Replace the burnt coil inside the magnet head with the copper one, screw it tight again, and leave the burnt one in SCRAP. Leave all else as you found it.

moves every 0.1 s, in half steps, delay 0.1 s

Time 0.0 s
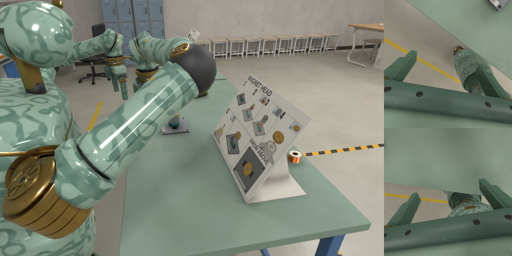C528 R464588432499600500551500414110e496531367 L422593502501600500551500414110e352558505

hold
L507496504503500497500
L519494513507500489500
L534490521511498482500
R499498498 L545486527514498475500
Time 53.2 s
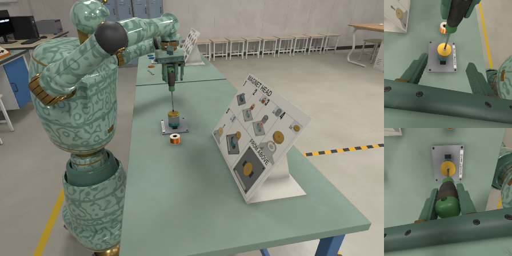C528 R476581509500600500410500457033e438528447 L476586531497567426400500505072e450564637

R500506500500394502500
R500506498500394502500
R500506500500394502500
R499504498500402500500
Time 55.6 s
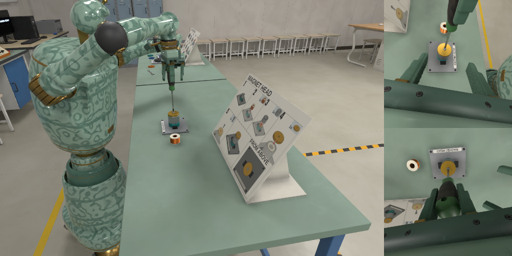C528 R475580509500600500480500598032e438528447 L476586531497567426400500505072e450564637

R496498499500604498500
R500498502500602500500
R500498502500602500500
R500500500500604500500
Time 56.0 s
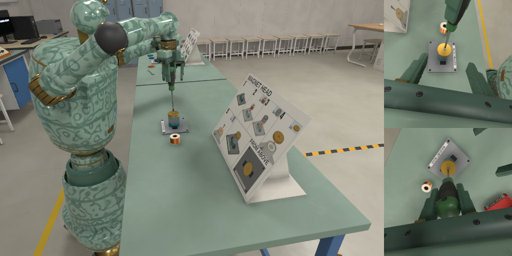C528 R475580509500600500555500583032e438528447 L476586531497567426400500505072e450564637

R498498500500602498500
R498500501500596498500
R500504502500560500500
R500510502
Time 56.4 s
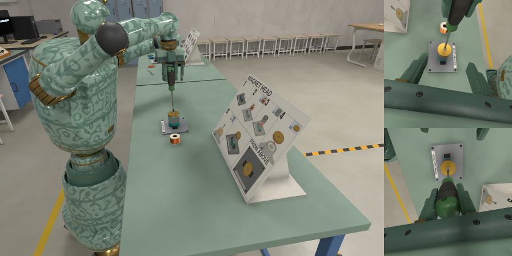C528 R475580509500600500598500522032e439528447 L476586531497567426400500505072e450564637

R498508500500504500500
hold
hold
hold
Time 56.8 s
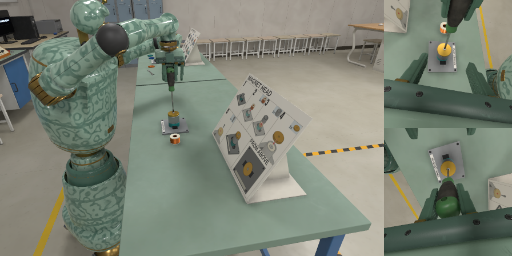C528 R475581509500600500599500512032e439529446 L476586531497567426400500505072e450564637

R499506498500454500500
R499506498500412500500
R500506498500398502500
R500506500498394501500
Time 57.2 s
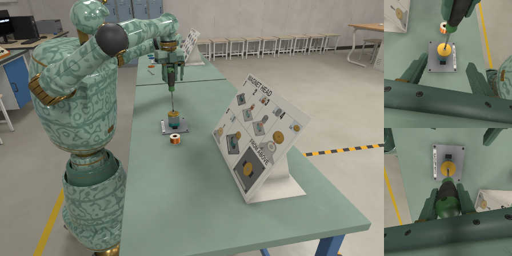C528 R475581509500600501586499551032e439529446 L476586531497567426400500505072e450564637

R498506500498394500500
R499506498500394500500
R499506498500394500500
R499506496500394500500
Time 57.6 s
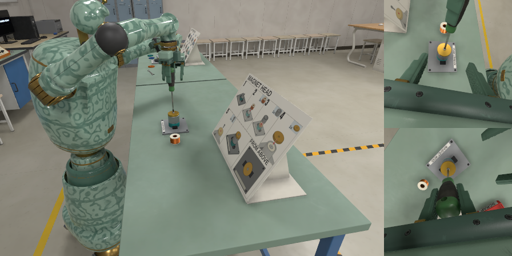C528 R475581509500600500524500597032e439529446 L476586531497567426400500505072e450564637

R498506500498394500500
R502506500498394501500
R502506500498394501500
R499506498500394500500
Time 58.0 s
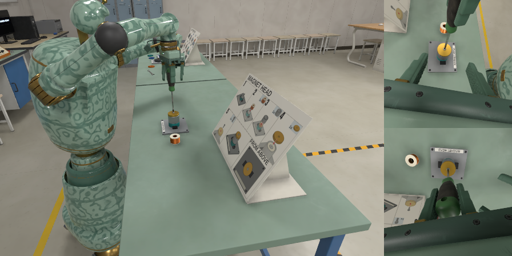C528 R475581509500600500449500586032e438528446 L476586531497567426400500505072e450564637

R499506498500394500500
R500506498500394500500
R501506502498396501500
R501506502498396501500
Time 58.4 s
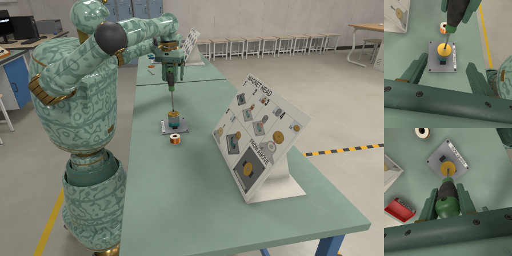C528 R475581509500600500403500524032e438528446 L476586531497567426400500505072e450564637

R499506498500396500500
R499506496502394500500
R502506500500394502500
R501506502498394501500
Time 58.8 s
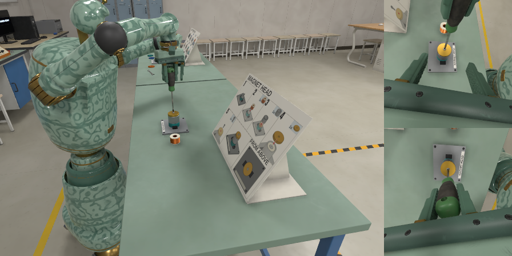C528 R475581508500600501414501449032e438528446 L476586531497567426400500505072e450564637

R498506501498394500500
R498506500500394500500
R500506500500394502500
R500504498500400502500
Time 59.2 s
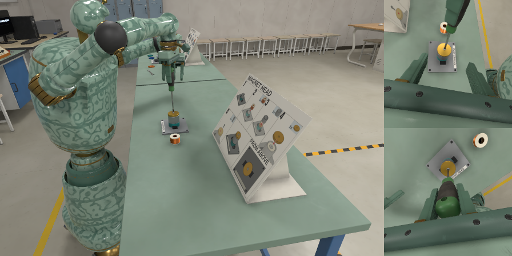C528 R475581509500600500475500403032e438528447 L476586531497567426400500505072e450564637

R499498498500438500500
R499492498500486500500
R498492501498538500500
R500494502498580500500
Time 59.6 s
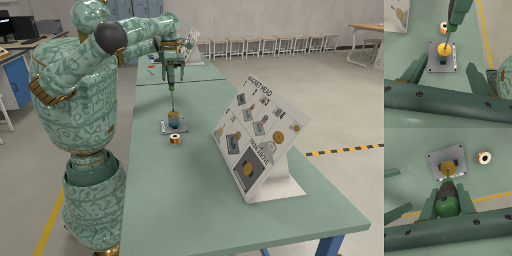C528 R476580509500600500506500400032e438527446 L476586531497567426400500505072e450564637

R500498500500600500500
R497498497502602499500
R498498500500604498500
R500498500500602500500
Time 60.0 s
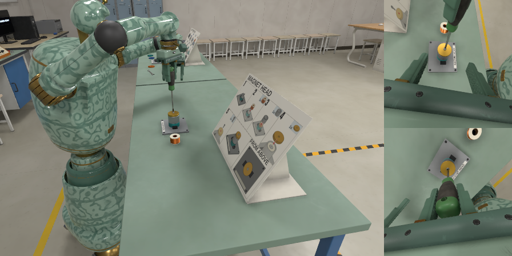C528 R475580509500600500437500423032e438527447 L476586531497567426400500505072e450564637

R500500500500602500500
R498500500500604498500
R496498499500604498500
R497498497502602499500
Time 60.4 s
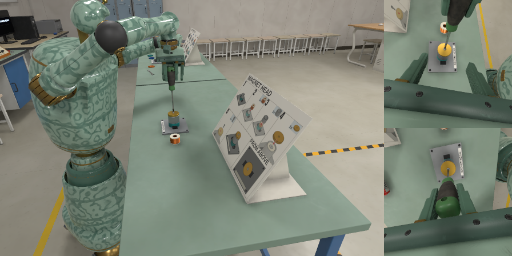C528 R476580509500600500400500490032e438527447 L476586531497567426400500505072e450564637

R500498498502602500500
R500500502500602500500
R498500501500604500500
R496498501500602498500
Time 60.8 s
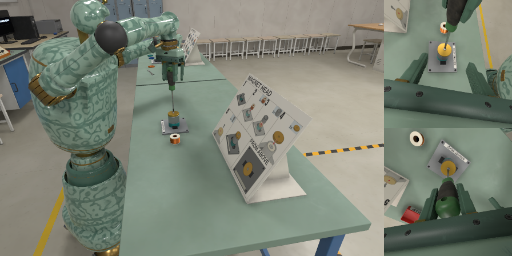C528 R475580509500600500423500563032e438528447 L476586531497567426400500505072e450564637

R498498500500602500500
R498498500500602500500
R498500501500604500500
R500498500500604500500
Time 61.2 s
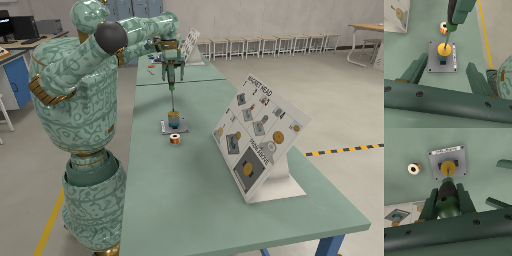C528 R475580509500600500490500599032e438528446 L476586531497567426400500505072e450564637

R500498500500604500500
R496500501500602498500
R496500501500602498500
R500498502500602500500
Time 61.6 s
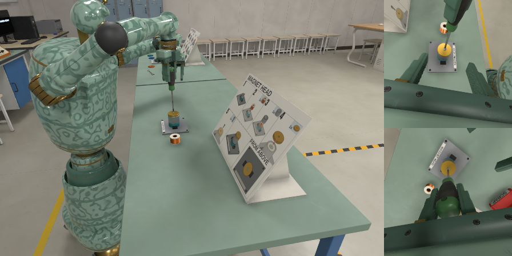C528 R475580509501600500563500577032e438528446 L476586531497567426400500505072e450564637

R500498502500602500500
R500500500500596500500
R500504500500560500500
R500510500
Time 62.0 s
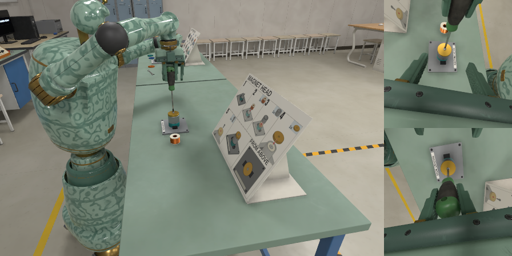C528 R475580509500600500599500516032e438528447 L476586531497567426400500505072e450564637

R498508500500502500500
hold
hold
hold
R499506498500456500500
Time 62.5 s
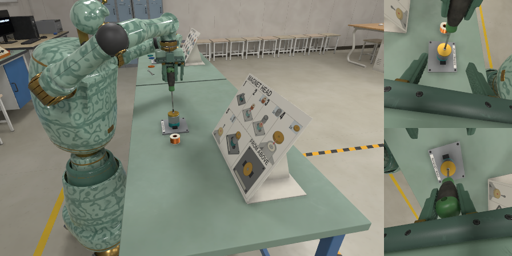C528 R475581509500600500599500513032e439529446 L476586531497567426400500505072e450564637

R499504498500412500500
R498504500498396500500
R498504500498396500500
R498504500498394500500
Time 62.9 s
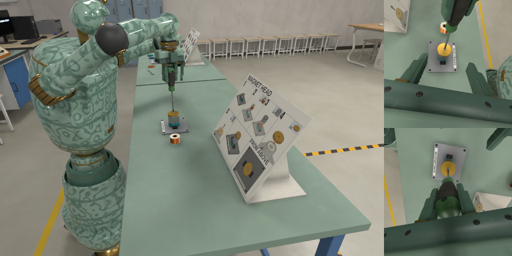C528 R475581509500600500581500559032e439529446 L476586531497567426400500505072e450564637

R500504498500394502500
R502504499500394502500
R498504500498394500500
R498504500498396500500
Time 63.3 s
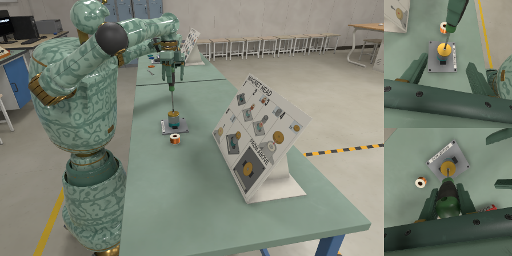C528 R475581509499600500515500599032e439528447 L476586531497567426400500505072e450564637

R499504498500396500500
R499504498500394500500
R499504498500394500500
R502504499500394502500
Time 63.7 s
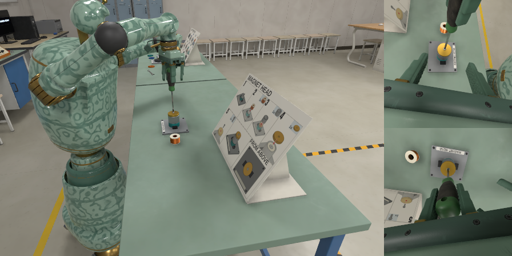C528 R475581509500600500441500580032e438528446 L476586531497567426400500505072e450564637

R502504499500394502500
R498504501498394500500
R500504500500394500500
R499504498500394500500
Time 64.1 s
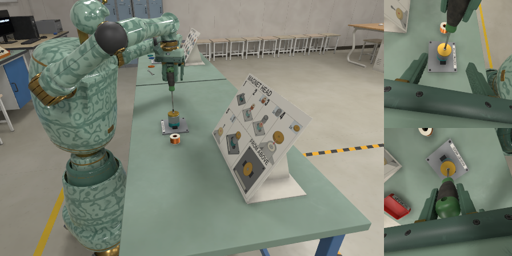C528 R475581509500600500401500515032e438528447 L476586531497567426400500505072e450564637

R499504498500394500500
R498504501498394500500
R501504502498396501500
R500504502498396501500
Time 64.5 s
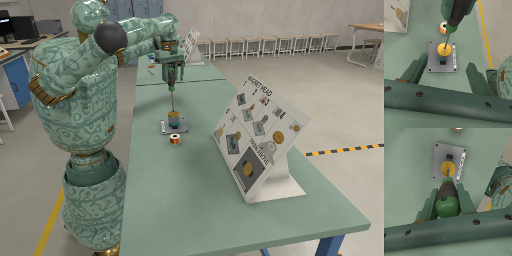C528 R475580509501600500420501440032e438528446 L476586531497567426400500505072e450564637

R500504500500394502500
R500504500500394502500
R500504500500402502500
R498498500500438500500
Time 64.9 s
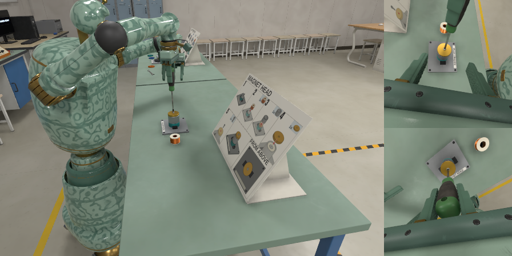C528 R476580509500600500485500401032e438528447 L476586531497567426400500505072e450564637

R499492498500484500500
R499490498500538500500
R500494502498582500500
R500498500500600500500
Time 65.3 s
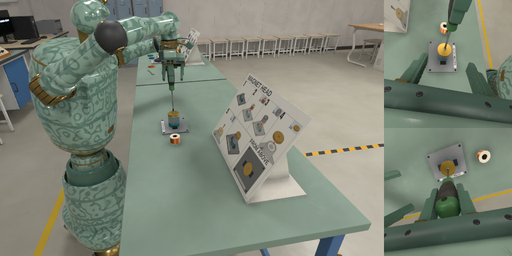C528 R476580509500600500499500400032e438527447 L476586531497567426400500505072e450564637

R498498500500602498500
R496498499500602498500
R496498501500604498500
R497498497502602499500
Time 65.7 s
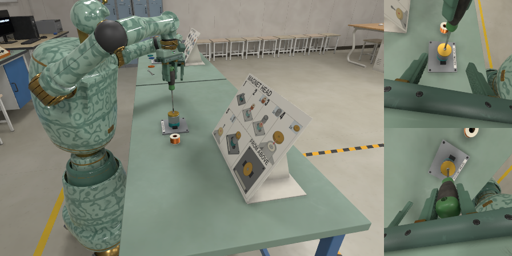C528 R476579509500600500429500429032e438527447 L476586531497567426400500505072e450564637

R501498496502602500500
R500500500500602500500
R498500501500604500500
R496498501500604498500
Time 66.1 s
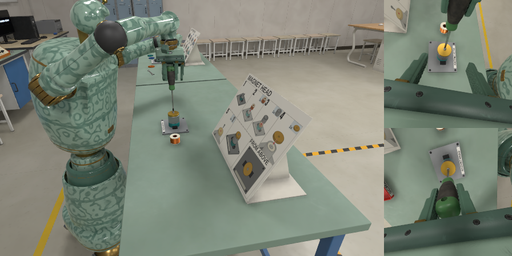C528 R476579508500600500400500499032e438527447 L476586531497567426400500505072e450564637

R496498499500604498500
R500498500500604500500
R500498502500604500500
R498500501500604500500
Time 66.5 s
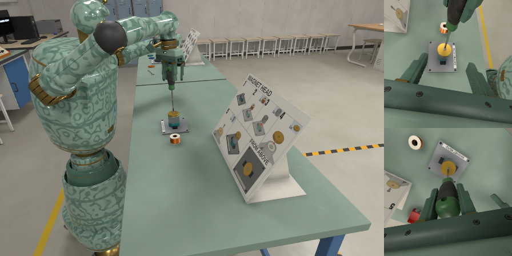C528 R475579509500600500429500570032e438527447 L476586531497567426400500505072e450564637

R496500499500604498500
R500498500500604500500
R500498502500602500500
R500500502500602500500e496494501
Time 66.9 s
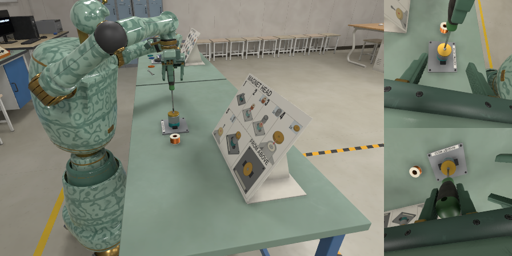C528 R475579509500600500500500600032e438527447 L476586531497567426400500505072e450564637

R496498501500602498500
R496498499500606498500
R500498500500604500500
R501498502500602500500
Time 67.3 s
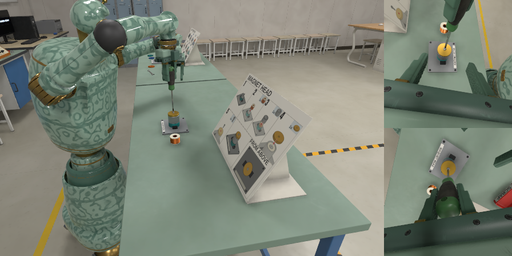C528 R475579509500600500571500571032e438527447 L476586531497567426400500505072e450564637

R501500502500596500500
R500504500500558500500
R498510500500520500500
R498508500
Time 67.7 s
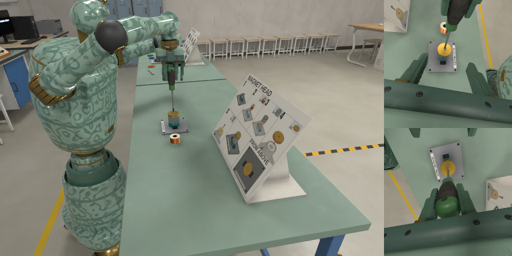C528 R476580509500600500599500514032e438527448 L476586531497567426400500505072e450564637

R498504500
hold
hold
R499504498500456500500
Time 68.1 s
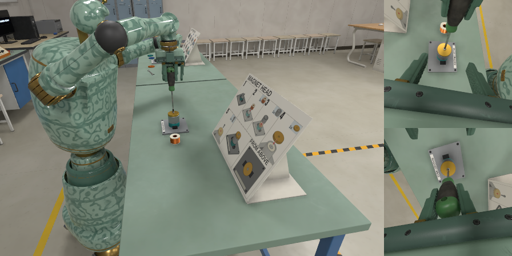C528 R475580509500600500599500512032e438527447 L476586531497567426400500505072e450564637

R499504498500412500500
R499504498500396500500
R498504500498394500500
R498504500498394500500
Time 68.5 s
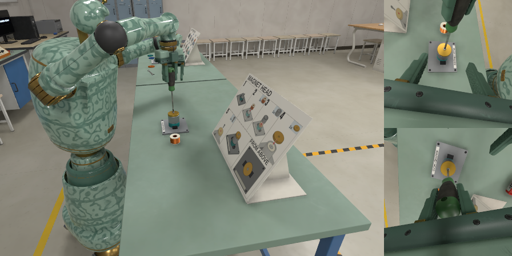C528 R475580509500600500574500567032e438527447 L476586531497567426400500505072e450564637

R499504496500394500500
R502504499500394502500
R502504500498394501500
R500504500498396500500
